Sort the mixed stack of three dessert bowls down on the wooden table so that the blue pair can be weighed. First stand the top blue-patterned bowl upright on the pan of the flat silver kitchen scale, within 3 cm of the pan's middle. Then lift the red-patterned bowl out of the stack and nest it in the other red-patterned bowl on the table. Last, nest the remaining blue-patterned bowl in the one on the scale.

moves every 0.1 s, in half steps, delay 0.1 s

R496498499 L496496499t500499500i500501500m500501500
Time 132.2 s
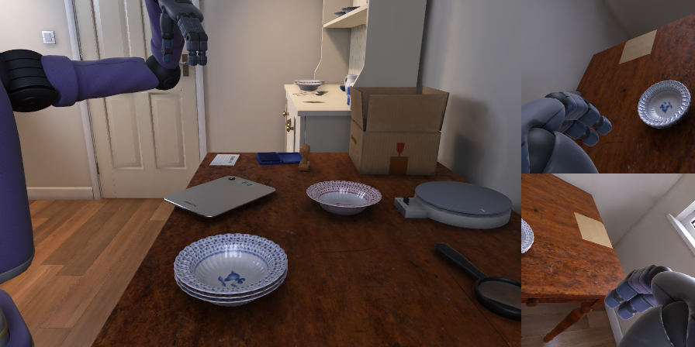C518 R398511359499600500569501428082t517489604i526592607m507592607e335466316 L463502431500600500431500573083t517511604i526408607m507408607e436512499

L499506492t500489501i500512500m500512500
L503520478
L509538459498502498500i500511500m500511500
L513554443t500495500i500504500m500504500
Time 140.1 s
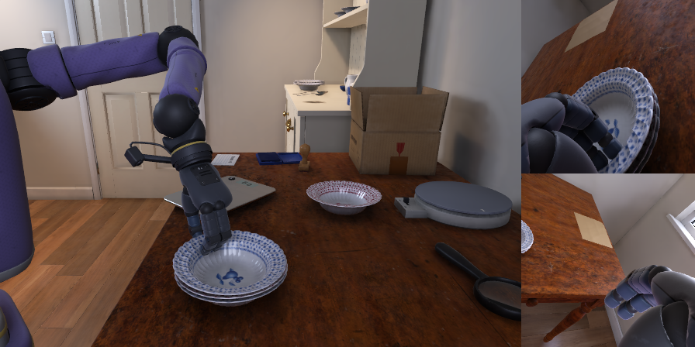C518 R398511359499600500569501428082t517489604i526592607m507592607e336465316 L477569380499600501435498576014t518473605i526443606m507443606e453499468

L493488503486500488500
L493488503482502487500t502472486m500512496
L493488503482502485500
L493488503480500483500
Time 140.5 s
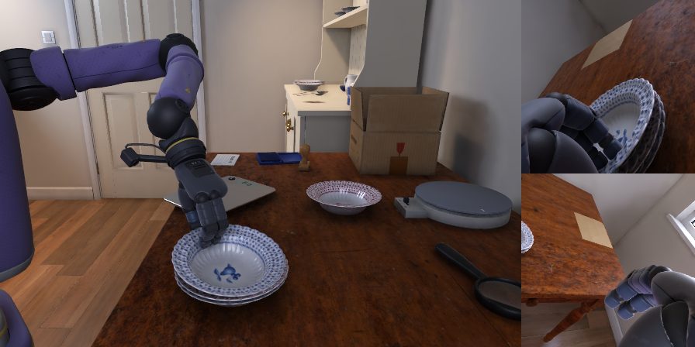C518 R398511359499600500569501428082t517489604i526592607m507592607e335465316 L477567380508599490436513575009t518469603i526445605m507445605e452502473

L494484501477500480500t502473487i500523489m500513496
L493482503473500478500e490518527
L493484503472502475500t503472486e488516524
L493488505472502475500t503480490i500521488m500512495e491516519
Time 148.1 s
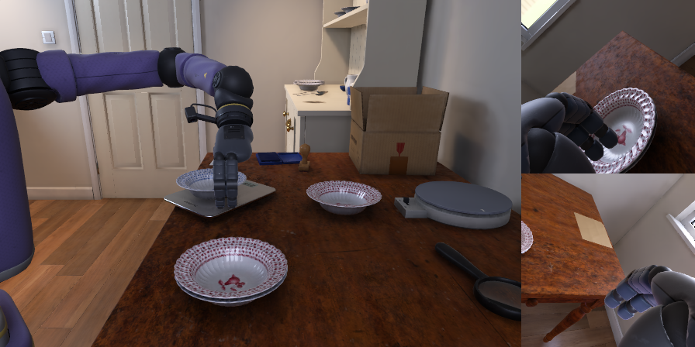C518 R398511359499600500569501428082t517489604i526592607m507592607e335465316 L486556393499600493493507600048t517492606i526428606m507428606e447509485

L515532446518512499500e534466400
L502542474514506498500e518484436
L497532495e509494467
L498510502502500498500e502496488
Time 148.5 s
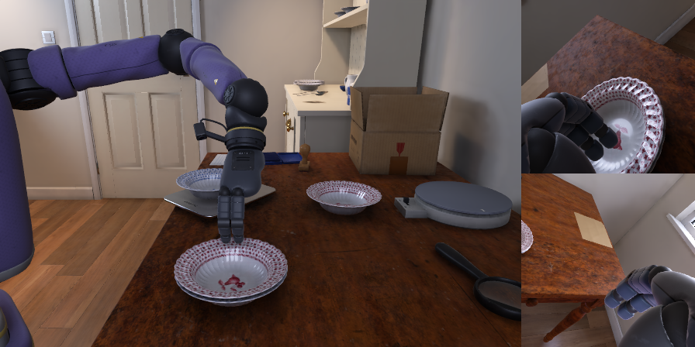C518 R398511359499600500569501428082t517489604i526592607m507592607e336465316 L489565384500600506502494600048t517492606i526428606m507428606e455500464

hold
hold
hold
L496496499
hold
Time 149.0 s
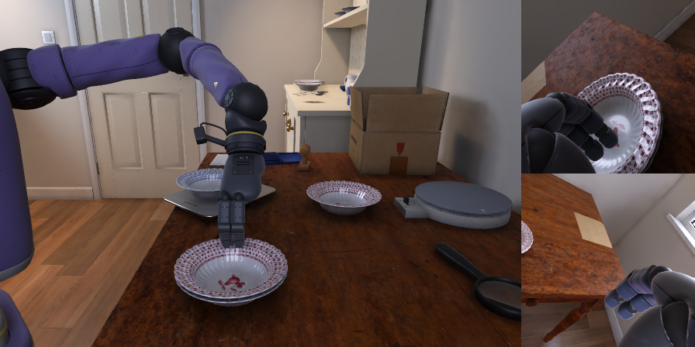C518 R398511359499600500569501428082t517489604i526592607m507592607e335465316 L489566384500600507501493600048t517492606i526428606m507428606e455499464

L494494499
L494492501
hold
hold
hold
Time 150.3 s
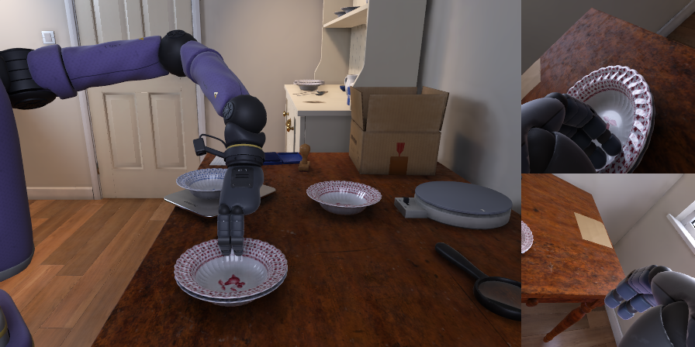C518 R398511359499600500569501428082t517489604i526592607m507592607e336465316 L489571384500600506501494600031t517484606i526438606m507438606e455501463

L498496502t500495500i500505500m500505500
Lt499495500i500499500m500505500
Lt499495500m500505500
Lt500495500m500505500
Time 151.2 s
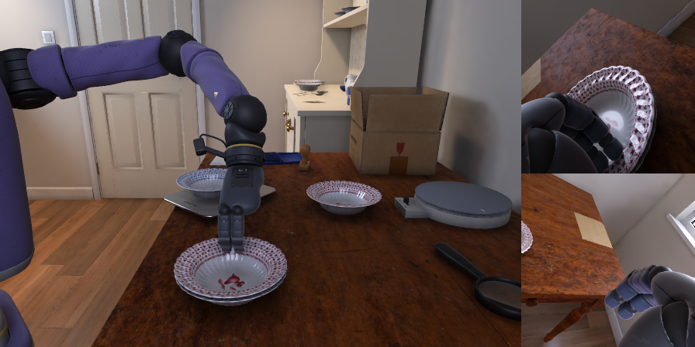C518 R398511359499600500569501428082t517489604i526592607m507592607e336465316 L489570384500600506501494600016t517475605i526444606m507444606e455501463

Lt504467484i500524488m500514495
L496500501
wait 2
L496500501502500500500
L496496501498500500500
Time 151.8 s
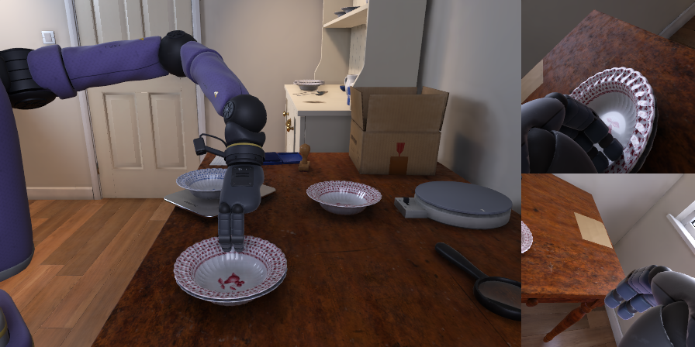C518 R398511359499600500569501428082t517489604i526592607m507592607e336465316 L489570384500600505501495600015t517475605i526444606m507444606e455501463

L495492503494500499500e500496502
L497490504488502500500
L497488504482502501500
L497486504476500500500
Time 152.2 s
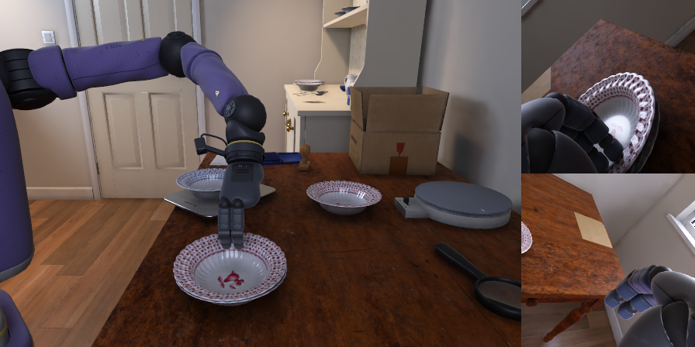C518 R398511359499600500569501428082t517489604i526592607m507592607e336465316 L489569384500600496501504600013t517473605i526445606m507445606e454501466

L495484503474500500500e494516525
L495486503472500500500t503473487e492512525
L497486504469500501500e492522525
L497488506467500501500t503476488i500523488m500513495e492526525
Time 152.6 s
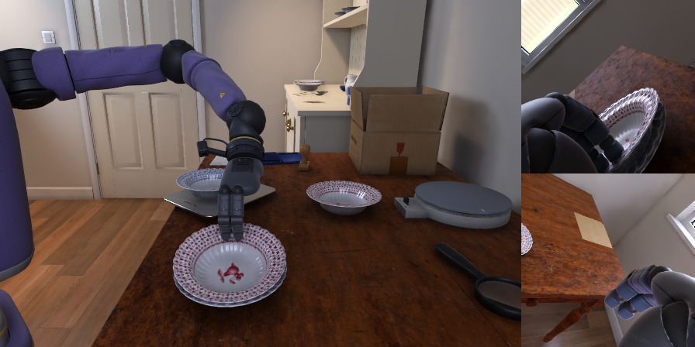C518 R398511359499600500569501428082t517489604i526592607m507592607e335465316 L489566384500597474501526597003t518466602i526447605m507447605e452505473

L497488506465500501500e493526521
L495484503464502500500e494520515
L495484503462502500500e494518511
L497482504462500500500t503476488m500510496e495520507
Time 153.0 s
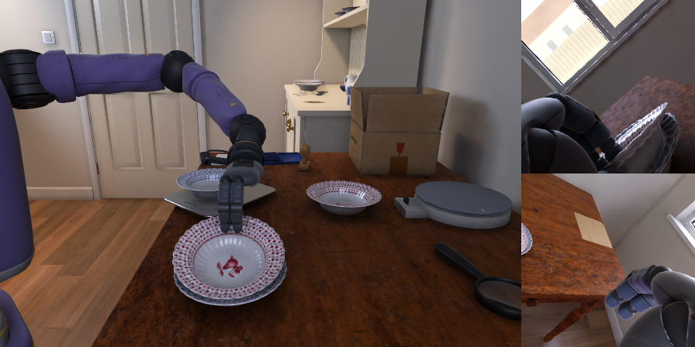C518 R398511359499600500569501428082t517489604i526592607m507592607e336465316 L488564384499586449501551586000t517465602i526451604m507451604e450511479

L497480504462500500500
L498472502462500500500i500520488
L498464502464500500500i500521487m500512494
L498460502472500500500
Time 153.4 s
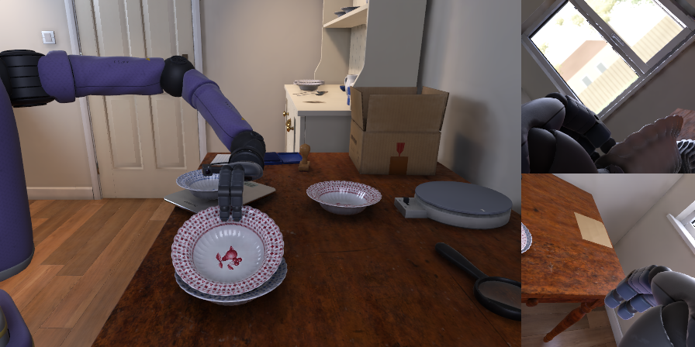C518 R398511359499600500569501428082t517489604i526592607m507592607e335465316 L488559384499568427501573568000t517464602i526450606m507450606e449514481

L498456502480500501500
L498456502488500500500e502488498
L498462500e500484500
L496474499498500500500t502478489i500522486e500492500
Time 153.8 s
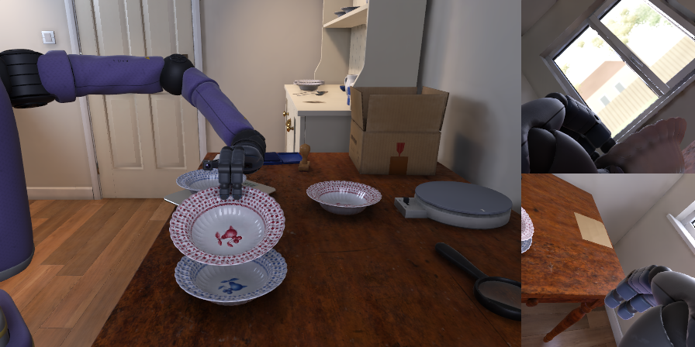C518 R398511359499600500569501428082t517489604i526592607m507592607e335465316 L489551385499558419501581558000t517464602i526450606m507450606e449513482

Le503498496
hold
L498496500
L500494502
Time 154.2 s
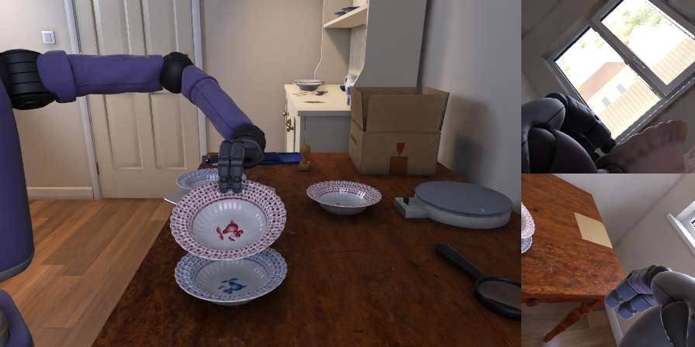C518 R398511359499600500569501428082t517489604i526592607m507592607e335465316 L489549384499558419500581558000t517466603i526452605m507452605e448512483

L507494517498494500500t503475487i500520487
L520492538500486500500e486500524
L535490560500478498500e480506535
L545488574500472498500
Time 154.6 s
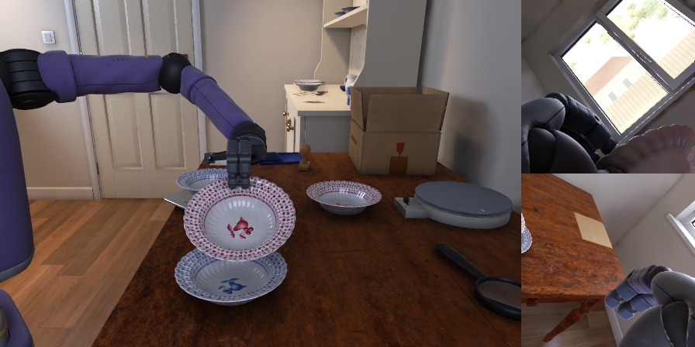C518 R398511359499600500569501428082t517489604i526592607m507592607e335465316 L494548392507558419495581558000t517466603i526452605m507452605e445513488

L550490581500470500500
L550490583498470500500
L550490581498470500500
L550492581500470500500
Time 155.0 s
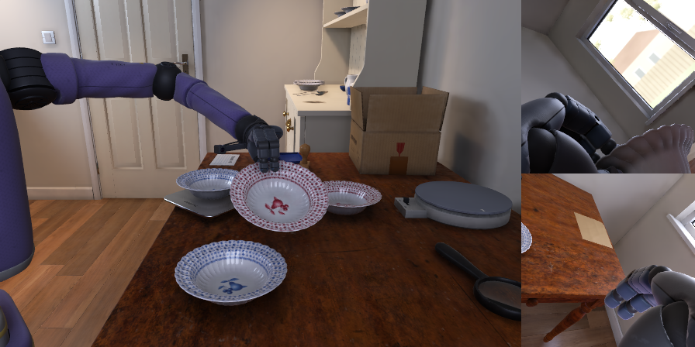C518 R398511359499600500569501428082t517489604i526592607m507592607e335465316 L506548410525558423481581555000t517466604i526452605m507452605e437519498

L550494581500470498500
L550498581500470498500
L550498579500470500500
L550500579498470500500
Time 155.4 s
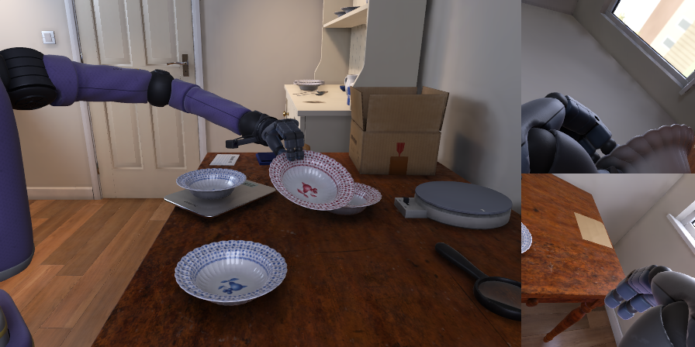C518 R398511359499600500569501428082t517489604i526592607m507592607e335465316 L518548428542559431469581550000t517466604i526452605m507452605e432523502

L548502579498470498500
L548504579500470498500
L543512572502474500500
L535522560502478502500
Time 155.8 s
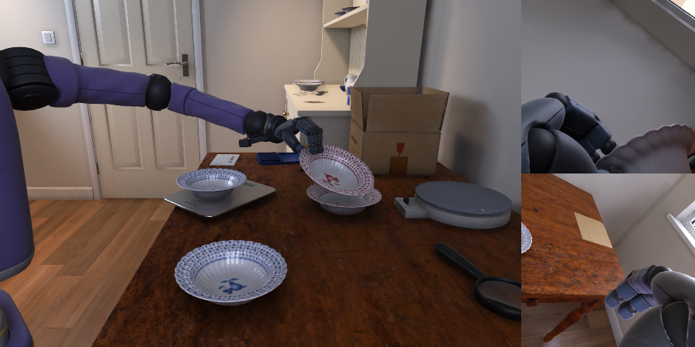C518 R398511359499600500569501428082t517489604i526592607m507592607e335465316 L529550444555558440460581543000t517466603i526452605m507452605e430525503

L519534535504486503500
L502542512506494503500
L493542505507498505500
L491534505507500507500
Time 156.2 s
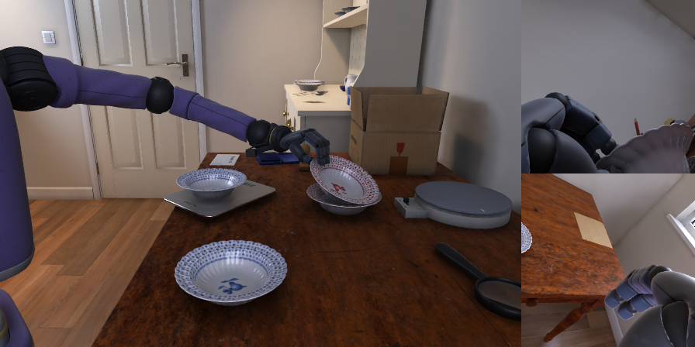C518 R398511359499600500569501428082t517489604i526592607m507592607e335465316 L533560451558562447454578542000t517465603i526452605m507452605e431527502

L491528505507500509500
L493524503509500509500
L493522503509500507500
L494516501507500507500
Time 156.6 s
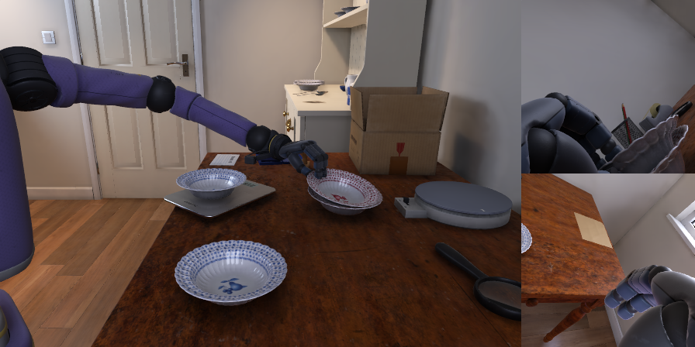C518 R398511359499600500569501428082t517489604i526592607m507592607e335465316 L532568452553569451449572547000t517467604i526453604m507453604e433526501

L496508501i500517489m500508496
hold
L496496499502500500500
hold
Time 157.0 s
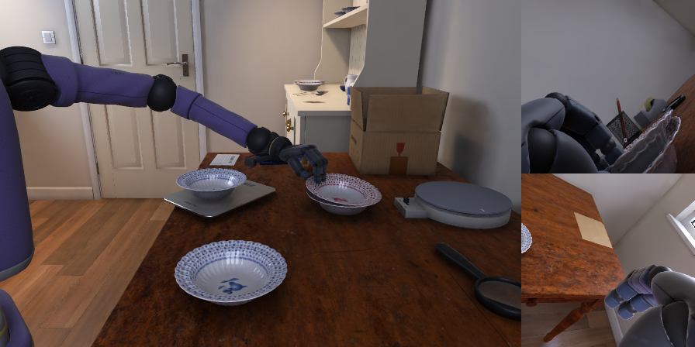C518 R398511359499600500569501428082t517489604i526592607m507592607e335465316 L532569452552571452448571548000t517467604i526454604m507454604e433525500

Lt503472485i500517490
Lt502479490i500513493m500505498
L494496501t501492497i500504498m500502499
L493496503t500501500i500499500m500499500
L489494506t500503500i500497500m500497500
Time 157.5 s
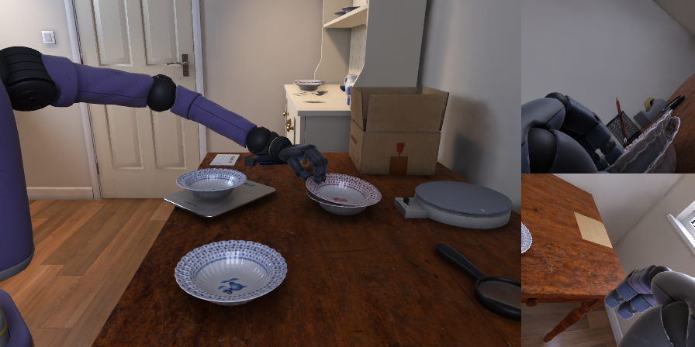C518 R398511359499600500569501428082t517489604i526592607m507592607e335465316 L532569452552571452448571548000t517468604i526453604m507453604e433525500

L486494510t500505500i500496500m500496500
L484492512t500519501i500481502m500483502
L482492511t500528500i500475502m500478502
L482494511t500529499i500482501
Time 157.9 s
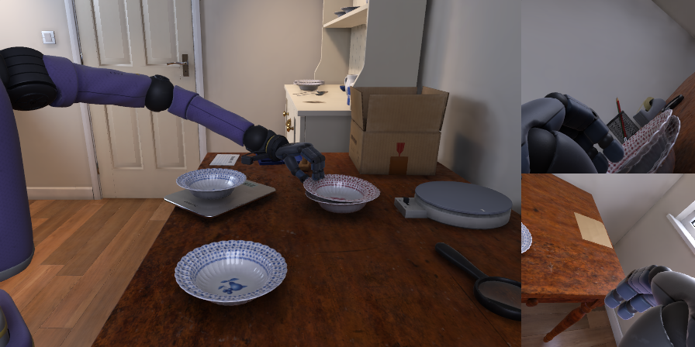C518 R398511359499600500569501428082t517489604i526592607m507592607e335465316 L529569454552571453447570548021t517478605i526441605m507441605e431526502

L484488510t500513499i500492500
L486478512t500499500
L487468506
L486456486505502507500i500500501m500500501
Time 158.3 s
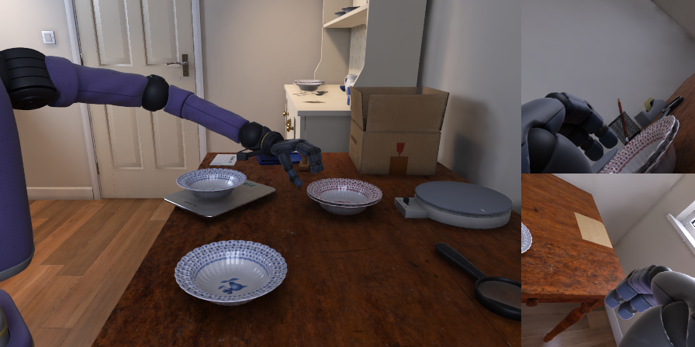C518 R398511359499600500569501428082t517489604i526592607m507592607e335465316 L526565456552571453447570548050t517494605i526428606m507428606e426525506

L485450465512504514500t500498501
L488458446514510514500
L492472436514516514500t500499500
L497484429516520515500
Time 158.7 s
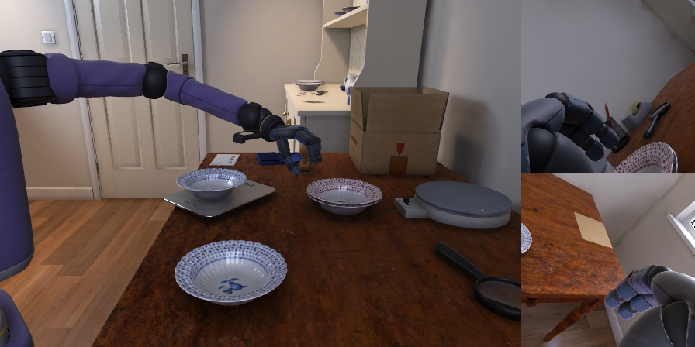C518 R398511359499600500569501428082t517489604i526592607m507592607e335465316 L524558448543579457445561557048t517492606i526428607m507428607e428518506

L498492421518524515500
L495494414518526515500
L489496415518528513500
L481494416520528511500
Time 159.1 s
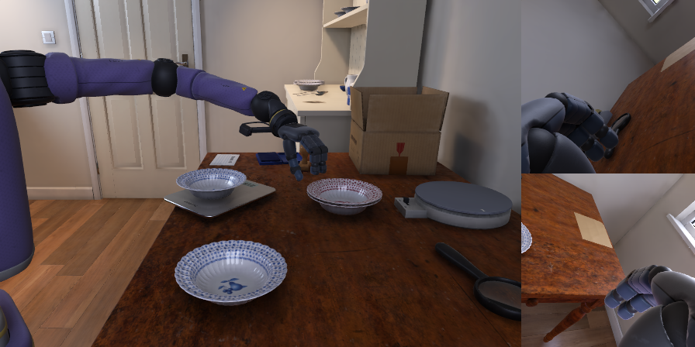C518 R398511359499600500569501428082t517489604i526592607m507592607e335465316 L524557430525589461451546574048t517492605i526428607m507428607e437515498

Re502504500 L473494417521528509500e544474442
L462496419521528509500e537462447
L450494417523530510500
L442494422523528508500
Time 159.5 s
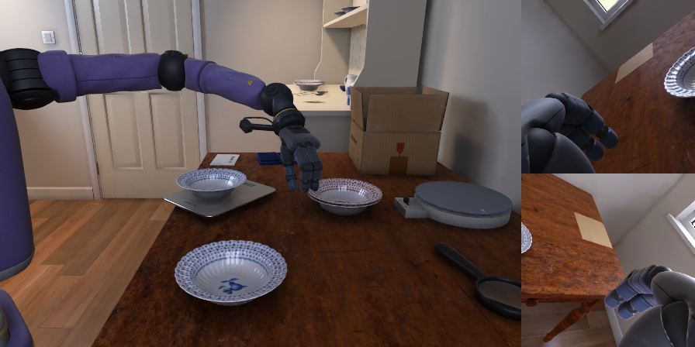C518 R398511359499600500569501428082t517489604i526592607m507592607e336465316 L517557412511595472466530589048t517492605i526428607m507428607e446511487

L430502428521528505500
L422500429522528503500
L418500428522528503500
L422504433522526503500
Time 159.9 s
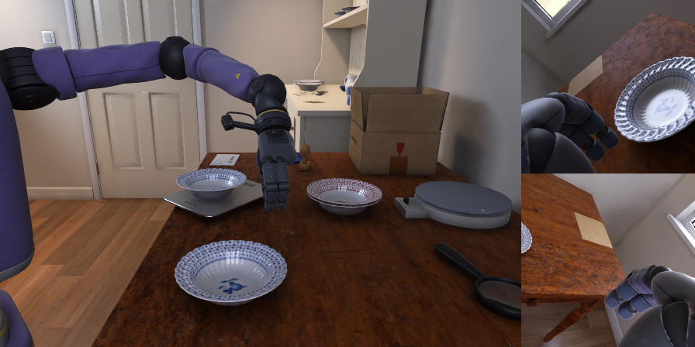C518 R398511359499600500569501428082t517489604i526592607m507592607e336465316 L500558394501599489488511599048t517492605i526428607m507428607e451501475

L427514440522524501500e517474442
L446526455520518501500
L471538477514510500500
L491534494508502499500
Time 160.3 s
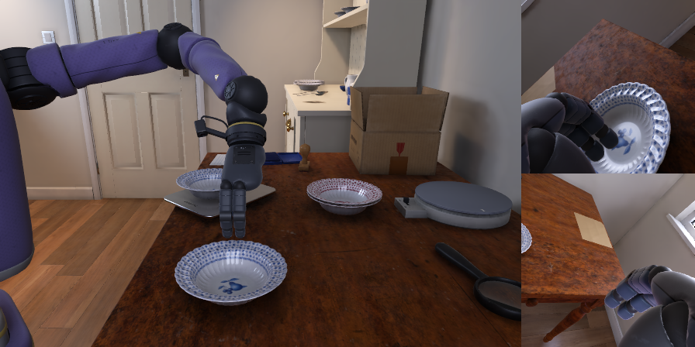C518 R398511359499600500569501428082t517489604i526592607m507592607e336465316 L488565384500600504501496600048t517492605i526428607m507428607e454497464

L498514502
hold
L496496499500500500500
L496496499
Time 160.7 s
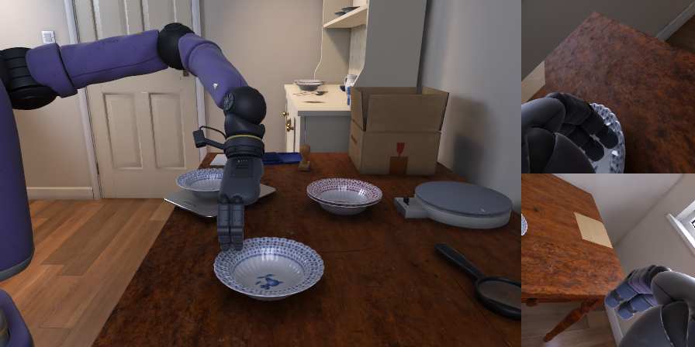C518 R398511359499600500569501428082t517489604i526592607m507592607e336465316 L489567384500600506501494600048t517492605i526428607m507428607e454497463

hold
L506490503
L517478505
L534478505
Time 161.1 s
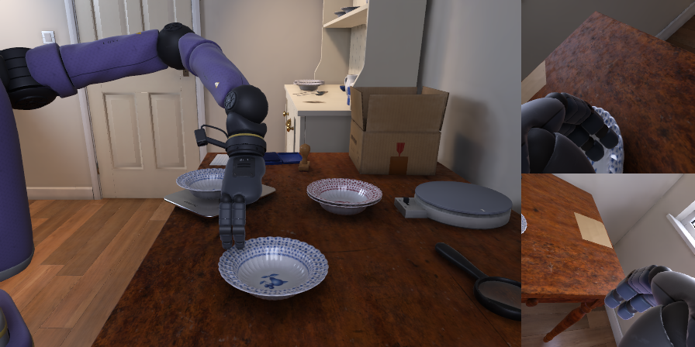C518 R398511359499600500569501428082t517489604i526592607m507592607e336465316 L491565385500600506501494600048t517492605i526428607m507428607e454497463

L551486508
L553502510
L543514509
L526514504
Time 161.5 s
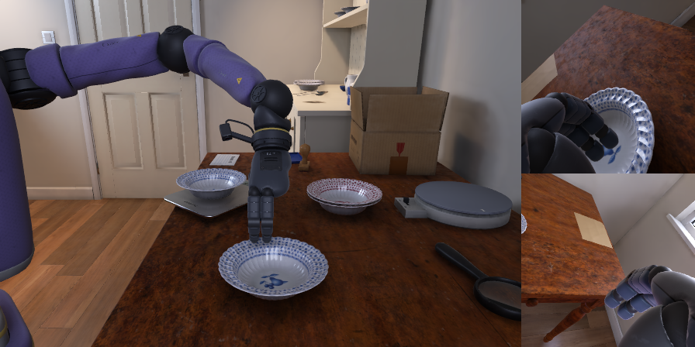C518 R398511359499600500569501428082t517489604i526592607m507592607e336465316 L502566387500600506501494600048t517492605i526428607m507428607e456500457

hold
L498498500
hold
hold
L498506502t500495500i500505500m500505500
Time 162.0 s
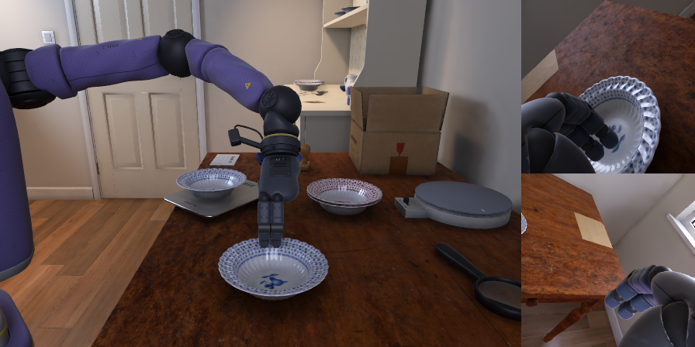C518 R398511359499600500569501428082t517489604i526592607m507592607e336465316 L503567387500600506501494600048t517492605i526428607m507428607e456501456

L498516502
L500520502t500495500i500505499m500505499
L500518502t500496500i500506499m500506499
L498510500500500500500t500496500i500505500m500505500
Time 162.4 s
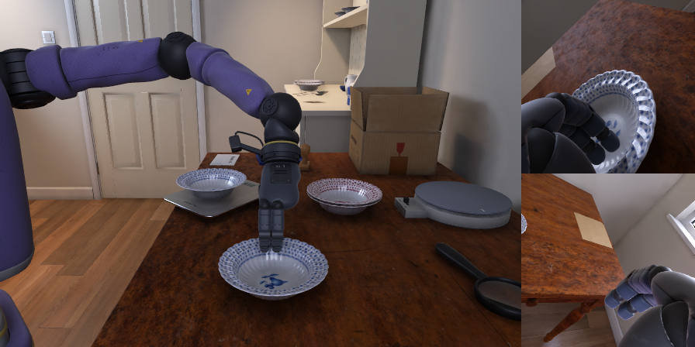C518 R398511359499600500569501428082t517489604i526592607m507592607e336465316 L504571387500600506501494600039t517487605i526433607m507433607e457502456

Lt499496500i500504500m500504500
Lt499496500i500504500m500504500
Lt500496500i500505500m500505500
Lt500496500
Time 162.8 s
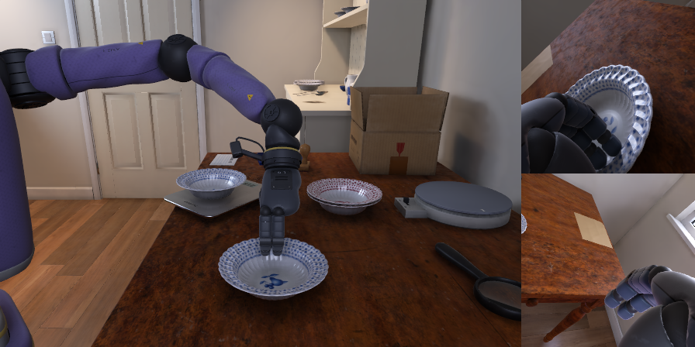C518 R398511359499600500569501428082t517489604i526592607m507592607e336465316 L504572387500600506501494600027t517482605i526439606m507439606e457503455

Lt500496500i500499500m500505500
Lt500496500m500505500
Lt500496500
Lt500501500
Lt500499500i500501500m500501500
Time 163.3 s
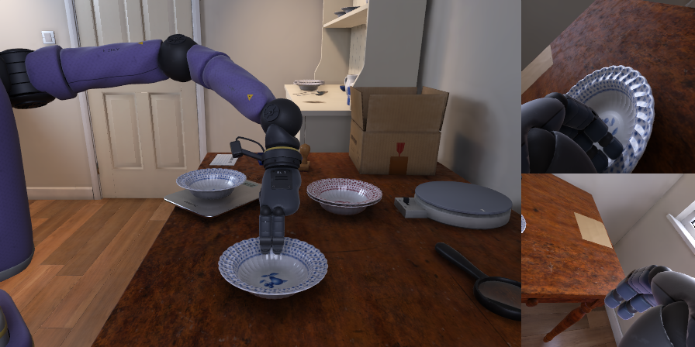C518 R398511359499600500569501428082t517489604i526592607m507592607e336465316 L504572387500600506501494600022t517479606i526442607m507442607e457503455

Lt501486496i500510496m500506498
Lt503472490i500518492m500510496
Lt504465484i500524488m500513495
Li500522489
Li500522489m500512496
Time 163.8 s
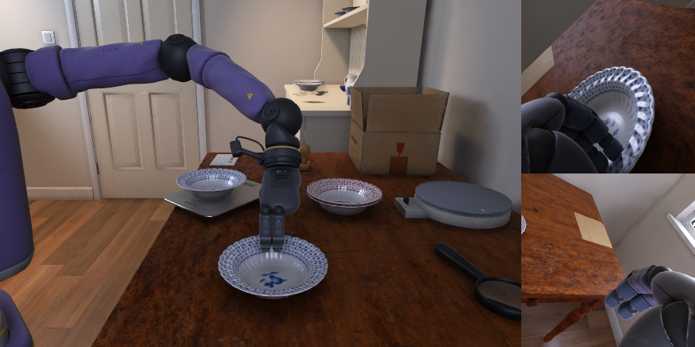C518 R398511359499600500569501428082t517489604i526592607m507592607e336465316 L504572387500600505501495600015t517475605i526444606m507444606e457503455

hold
hold
hold
L497496504500500500500e501498492
L497492504494500499500e500494498
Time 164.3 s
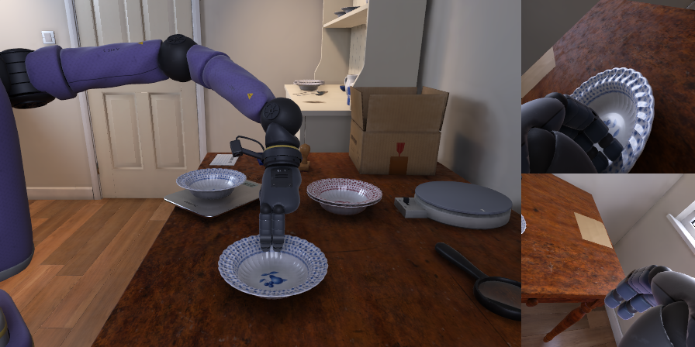C518 R398511359499600500569501428082t517489604i526592607m507592607e336465316 L504572387500600504501496600015t517475605i526444606m507444606e457503455

L497490504488500500500e499500508
L497488506482500501500e497504516
L495486505478500501500t504471486i500523488m500513495e499510520
L495486505476500500500t503474488i500524488m500514495e497510522
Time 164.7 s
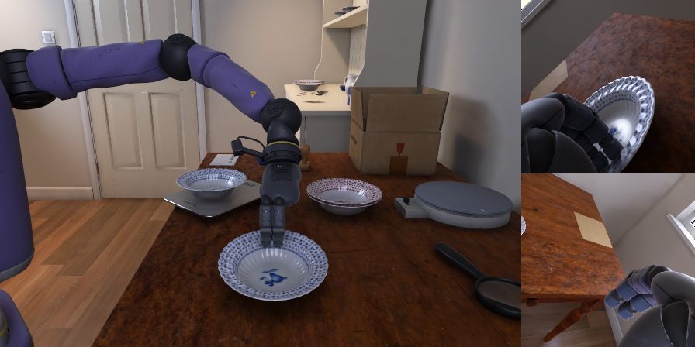C518 R398511359499600500569501428082t517489604i526592607m507592607e336466316 L504570387500600492501508600010t517470603i526444606m507444606e456503459

L495488505471500502500e499520522
L497490504469500501500e497522522
L497490506467500501500t502481491e497522520
L495488505464500500500e497520516
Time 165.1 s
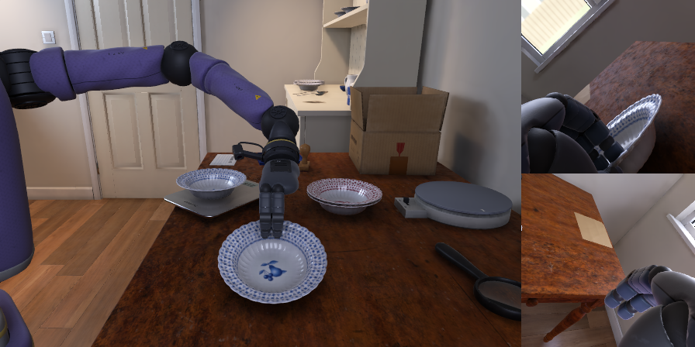C518 R398511359499600500569501428082t517489604i526592607m507592607e336465316 L504567387499595469501531595000t517463601i526449605m507449605e455506465

L495486505464500500500t502480491i500521489m500511496e498520512
L497482504464500500500t503479490e499520506
L497480504462500500500t503478489i500520489m500511496e500520502
L496478501462502500500e503518492
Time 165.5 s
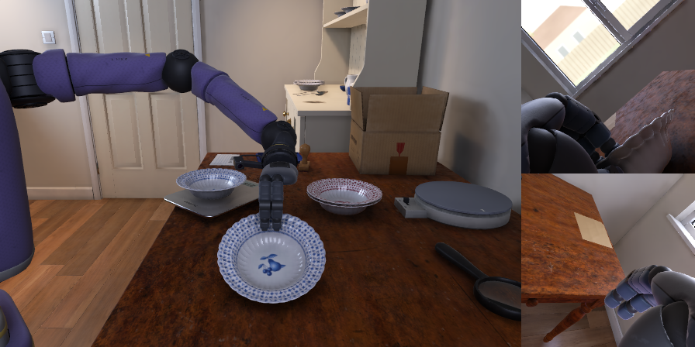C518 R398511359499600500569501428082t517489604i526592607m507592607e336465316 L504564388499580441501559580000t517463602i526450606m507450606e454511470

L498472502462500500500i500522486m500512494e504510488
L498466502464500500500e504504485
L497460504469500501500e504500488
L496456501478500501500e503494492
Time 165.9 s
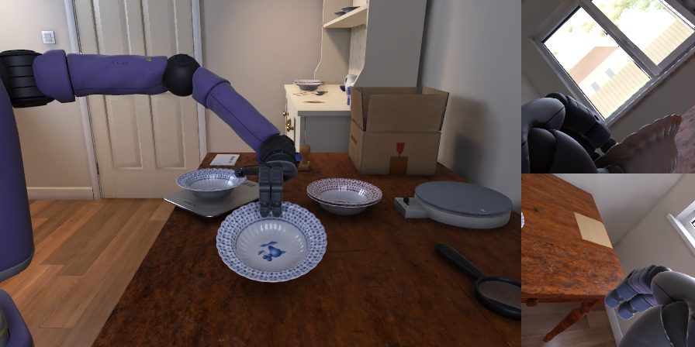C518 R398511359499600500569501428082t517489604i526592607m507592607e336465316 L504559388499564423501577564000t517463602i526450606m507450606e454512469

L496458499488500500500e501486496
L498462500t502480490m500513493e501480494
L496474501
hold
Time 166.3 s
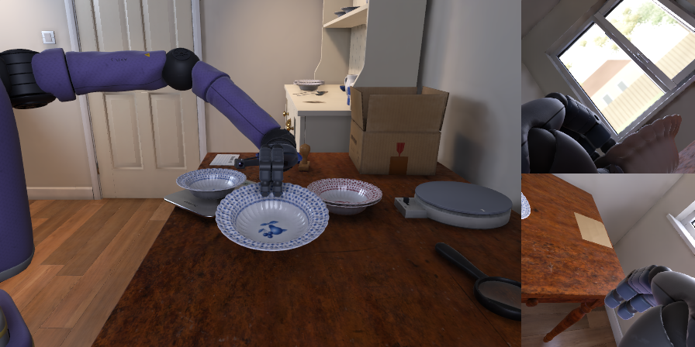C518 R398511359499600500569501428082t517489604i526592607m507592607e336465316 L504551388499558419501581558000t517463602i526450606m507450606e454509469

L498496502
hold
L495494503
L484492522500494500500
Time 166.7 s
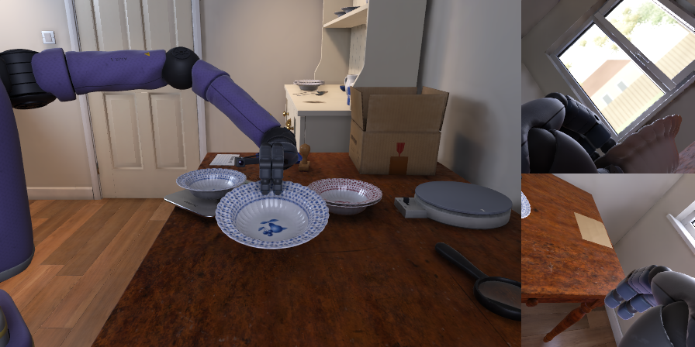C518 R398511359499600500569501428082t517489604i526592607m507592607e336466316 L504551388499558419501581558000t517463602i526451606m507451606e454508470

L475492543500488500500
L466490559498484500500
L461490565498484500500
L457490566500484500500
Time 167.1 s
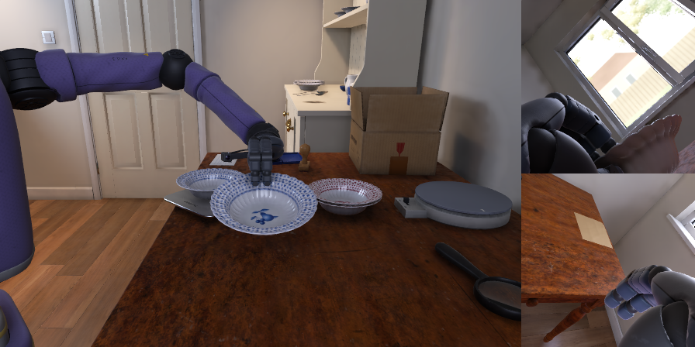C518 R398511359499600500569501428082t517489604i526592607m507592607e336466316 L498550399508558419494581558000t517463602i526451606m507451606e444513489

L455490566500482500500e417580592
L456490570498482500500
L453490580500480500500
L450488585500478498500
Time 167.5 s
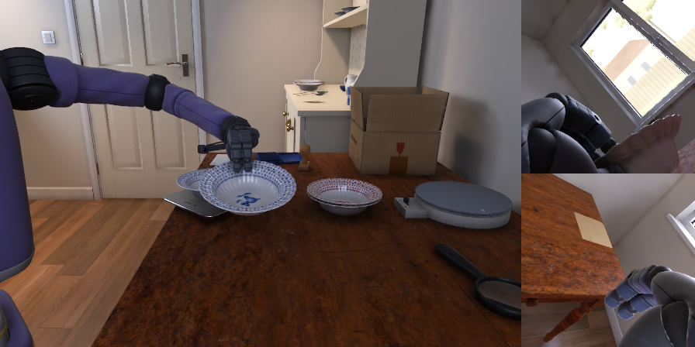C518 R398511359499600500569501428082t517489604i526592607m507592607e336466316 L489549415519559421485581557000t517463602i526451606m507451606e424528507

L447488591498476498500t502481491i500523485
L447488591498476500500e386524545
L447488589500476500500e384526532
L447490589500476500500e381526522
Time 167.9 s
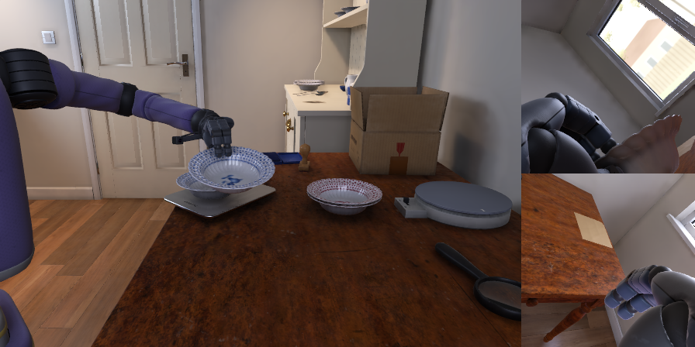C518 R398511359499600500569501428082t517489604i526592607m507592607e336466316 L479548433532559426477581554000t517464603i526451606m507451606e404531516

L447490589498476500500e383528508
L447490589498476500500e385530496
L448492587500478500500e392522489
L450504583500478500500e402518482
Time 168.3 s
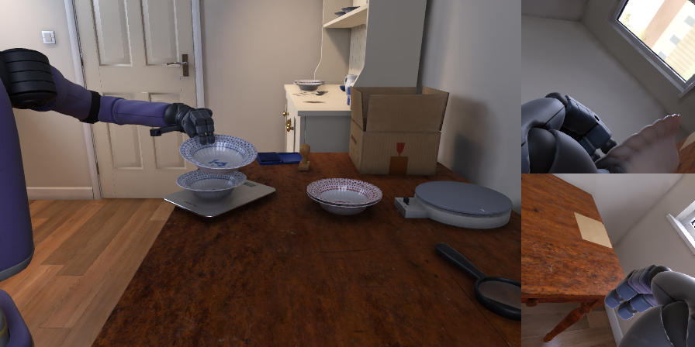C518 R398511359499600500569501428082t517489604i526592607m507592607e336465316 L468547453546558433467581548000t517464603i526451606m507451606e377537519

Re500500500 L465520557502484500500e434526479
L481542527506494503500m500513492e474526484
L493548509507500507500
L495542507507500507500
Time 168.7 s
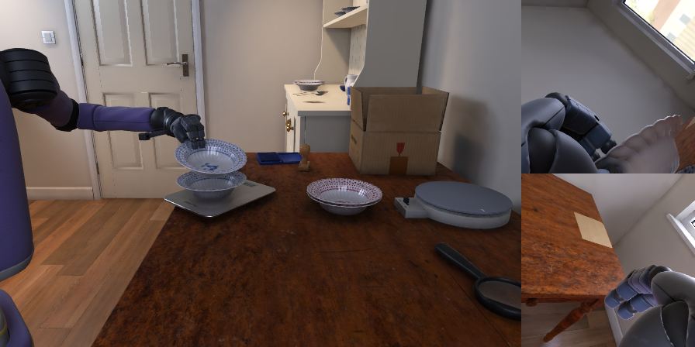C518 R398511359499600500569501428082t517489604i526592607m507592607e336465316 L462555463550562440460578548000t517464603i526451606m507451606e362542515

L493534505509500507500
L495528503509500506500
L495524503507500505500
L495520503507500505500e504496503
